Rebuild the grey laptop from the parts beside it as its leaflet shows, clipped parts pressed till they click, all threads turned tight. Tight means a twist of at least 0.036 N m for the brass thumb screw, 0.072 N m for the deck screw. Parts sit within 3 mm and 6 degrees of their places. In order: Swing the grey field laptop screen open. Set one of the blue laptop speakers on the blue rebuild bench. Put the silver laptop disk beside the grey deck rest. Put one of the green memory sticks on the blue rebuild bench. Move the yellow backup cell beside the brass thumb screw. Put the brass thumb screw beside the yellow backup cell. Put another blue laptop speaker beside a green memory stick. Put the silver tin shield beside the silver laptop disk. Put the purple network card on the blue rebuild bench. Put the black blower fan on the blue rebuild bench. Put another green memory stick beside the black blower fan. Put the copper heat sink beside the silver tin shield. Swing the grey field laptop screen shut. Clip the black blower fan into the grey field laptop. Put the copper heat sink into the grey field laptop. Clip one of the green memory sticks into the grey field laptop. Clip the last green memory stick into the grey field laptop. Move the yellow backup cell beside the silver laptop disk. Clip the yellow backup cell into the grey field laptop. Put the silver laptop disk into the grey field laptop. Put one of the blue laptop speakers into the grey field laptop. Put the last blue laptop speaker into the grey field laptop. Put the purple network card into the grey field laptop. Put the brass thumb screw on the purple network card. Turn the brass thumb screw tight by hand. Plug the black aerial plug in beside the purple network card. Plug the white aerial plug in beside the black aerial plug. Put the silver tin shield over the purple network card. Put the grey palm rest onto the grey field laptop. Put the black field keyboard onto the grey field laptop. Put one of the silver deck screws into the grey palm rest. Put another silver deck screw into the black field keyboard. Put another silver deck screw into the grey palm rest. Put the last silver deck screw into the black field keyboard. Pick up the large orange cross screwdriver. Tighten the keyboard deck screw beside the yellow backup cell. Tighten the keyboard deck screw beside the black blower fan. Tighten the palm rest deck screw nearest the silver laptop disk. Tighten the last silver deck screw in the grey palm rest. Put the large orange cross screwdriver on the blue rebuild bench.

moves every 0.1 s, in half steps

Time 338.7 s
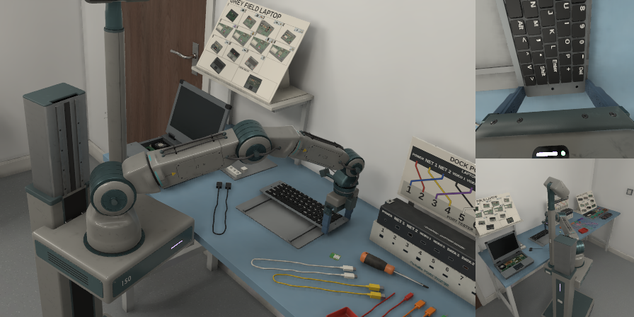C529 R604746600500600500573500569108e525660572

R497468501
R495452504
R494438506
R492432507
R490426510
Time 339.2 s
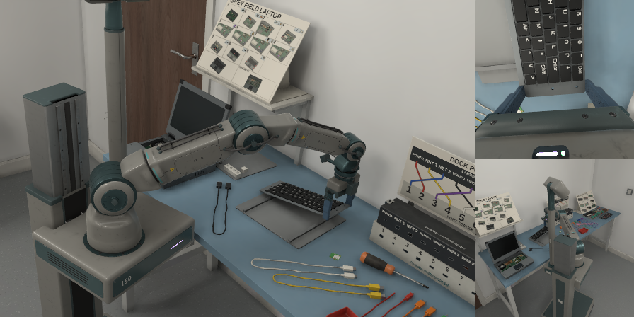C529 R602732602500600499573500569108e523653572

R485424514
R483422518
R478420522
R474418526502498501500
R468418532
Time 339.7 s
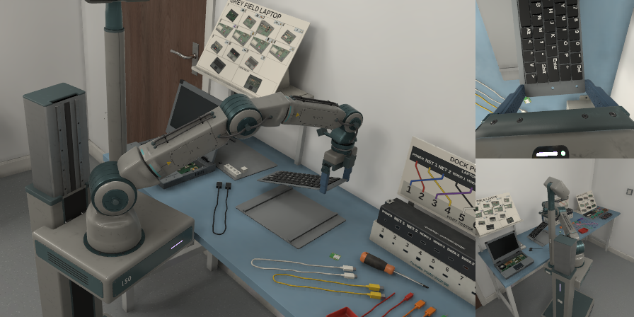C529 R597712608501600499572500569108e517643573

R464420535
R461422540
R458422543
R459420541
R464420535
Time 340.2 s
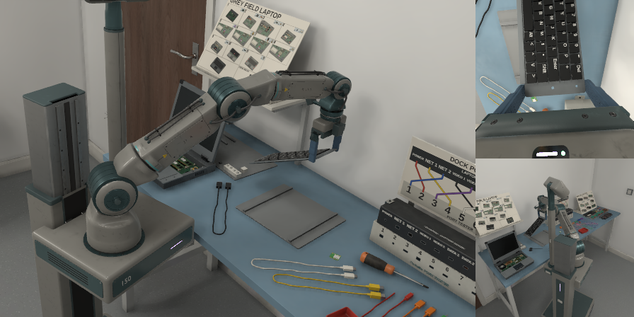C529 R587691618501600499572500569106e509633577

R475432525
R484450516
R493470508
hold
hold
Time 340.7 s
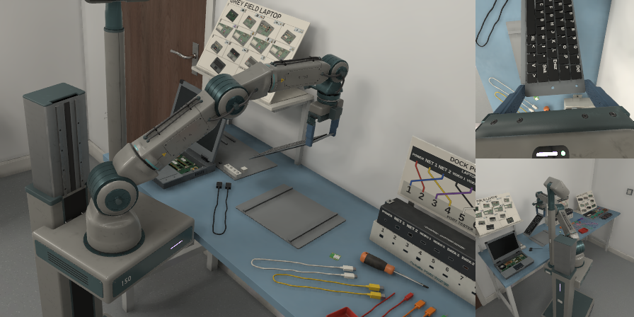C529 R584682621501600499573500569107e507632579

R498498499
hold
R498498499503500504500
R498498499
R492498502
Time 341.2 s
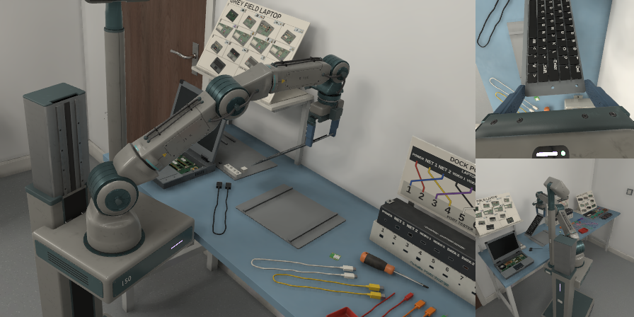C529 R584682621499600500573501569108e508633579

R481498505502496501500
R466498508502492501500
R452498512502490501500
R436496517504486500500
R424496521504484500500
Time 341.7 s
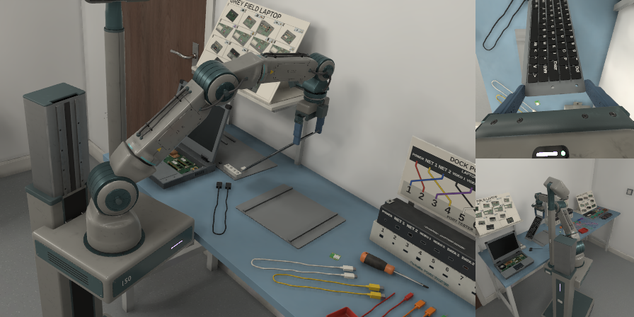C529 R572682625500600501566499575108e499622577

R417496522502484501500
R413498524502482501500e448454482
R411498523502482501500e449456480
R412496522503482502500
R413496524503482502500
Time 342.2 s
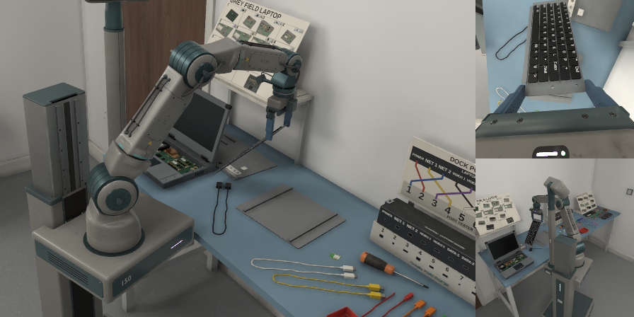C529 R549682631501600503553497585107e485609573

R412498526503484502500
R414498530501488503500
R417496534501492503500
R422498541501498503500
R424498545501504503500
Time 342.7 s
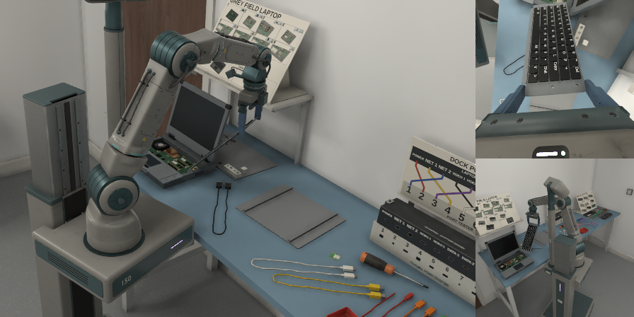C529 R528682640500600503547497588108e473603572

R426498550499508502500
R427498553499510502500
R427496556499512502500
R428496554499512502500
R428498554498512503500
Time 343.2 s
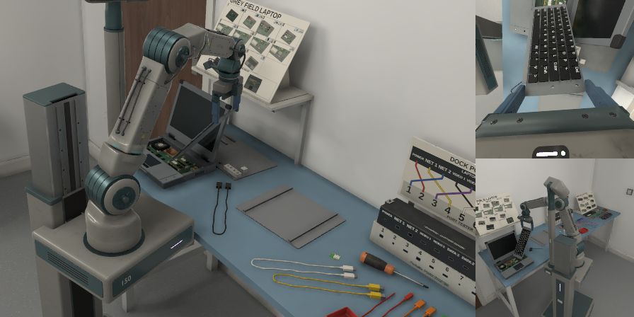C529 R509681655501600502556498583108e468603577

R428498554500512504500
R427498556501512503500
R427498556499512502500
R428498554499512502500
R428498554501512503500
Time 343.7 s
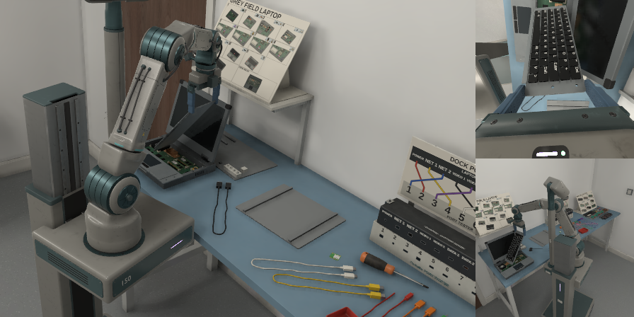C529 R490681670500600501565499576108e464605586

R428498554501512503500
R428498554498512503500
R431498553498512503500
R436498549501512503500
R443496539502510501500
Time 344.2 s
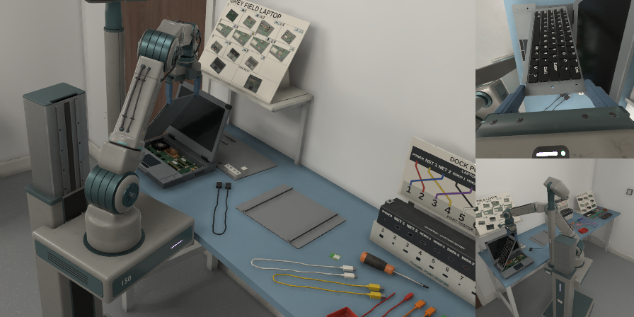C529 R472681684500600500573501568108e460610596

R455496532501508503500
R468498524501506503500
R482498515
R492498507
hold
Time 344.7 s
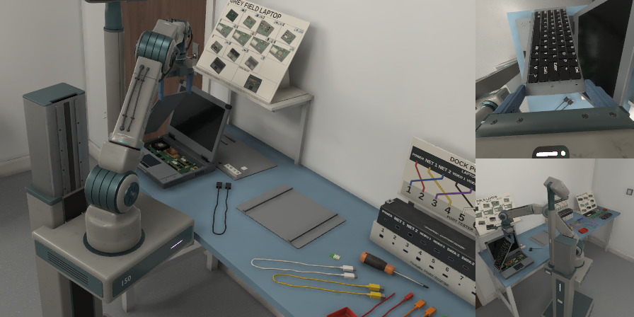C529 R465681688499600499576501565108e458612601

hold
hold
R502504497
R506512497500502500500
R511520492
R512528491
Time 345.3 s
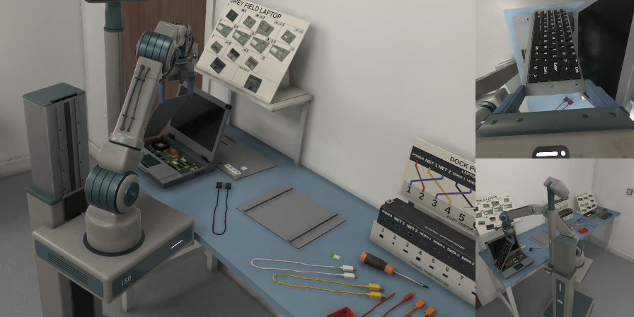C529 R467685687500600499576501565108e458613601

R514532487
R516534484
R521538475501500498500
R528544467
R530550464
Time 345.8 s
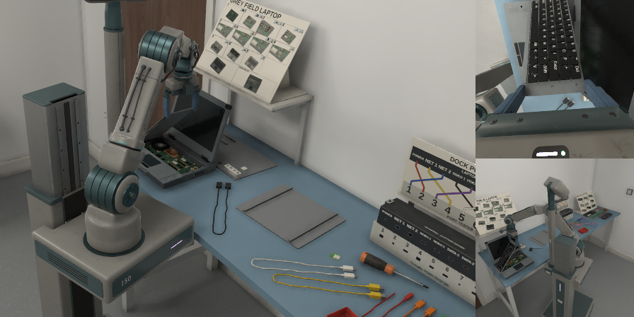C529 R472696681499600501576500565108e460611598

R531554465
R530556467
R528556467
R526558471
R524560474
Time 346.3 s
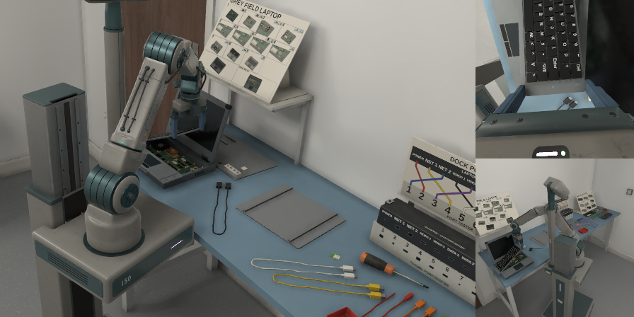C529 R479711673499600501576500565108e464611596

R521564475
R519564479
R514564483
R512564486
R510562490
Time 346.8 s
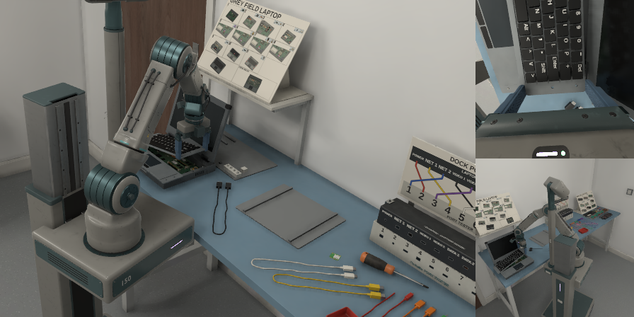C529 R483729668499600500576500565107e469615600

R508556491
R504544493
R503532495
R501520498
R501510498e504508505
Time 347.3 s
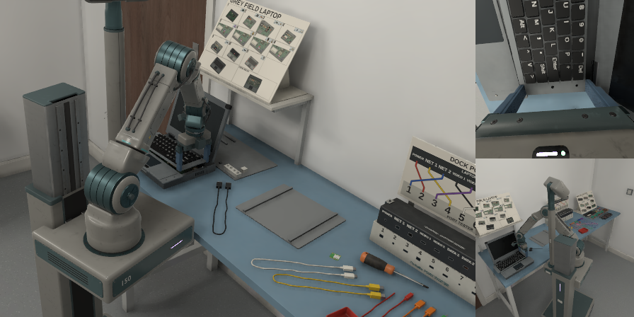C529 R485738667499600500576500565108e471619604

R501504498498502499500e503504502
R501500498497502498500e501502503
hold
hold
R499500497
